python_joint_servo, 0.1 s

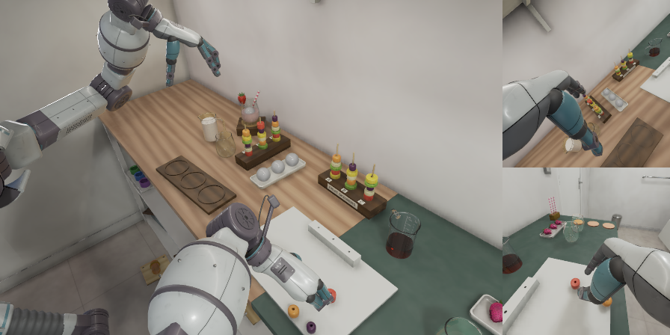R joints 124 55 -101 114 -137 92 -34, 794 -314 74, 46 12 -88, 25 -97 0, 20, tips 21 30 153, 23 86 155, 8 54 93. L joints 114 50 -38 112 68 -112 45, 689 274 398, 0 0 -100, -100 0 0, 119, tips 21 14 152, 30 -130 154, 6 -130 154. Torso joints 362. Base. Camera 584 -700 756, 19 78 -60, 94 -32 -11
right.servo_j([2.167, 0.968, -1.755, 1.985, -2.387, 1.608, -0.593])
right.gripper.move(0.020)
right.move_thumb(0.021, 0.030, 0.153)
right.move_index(0.023, 0.086, 0.155)
right.move_middle(0.008, 0.054, 0.093)
left.servo_j([1.987, 0.864, -0.655, 1.949, 1.187, -1.962, 0.778])
left.gripper.move(0.119)
left.move_thumb(0.021, 0.014, 0.152)
left.move_index(0.030, -0.130, 0.154)
left.move_middle(0.006, -0.130, 0.154)
torso.move(0.362)
base.move(0.000, 0.000, 0.000)

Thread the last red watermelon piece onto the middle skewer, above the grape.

right.servo_j([2.153, 0.945, -1.756, 1.934, -2.391, 1.578, -0.614])
right.move_index(0.022, 0.086, 0.155)
right.move_middle(0.008, 0.055, 0.093)
left.servo_j([1.986, 0.864, -0.656, 1.948, 1.187, -1.961, 0.777])
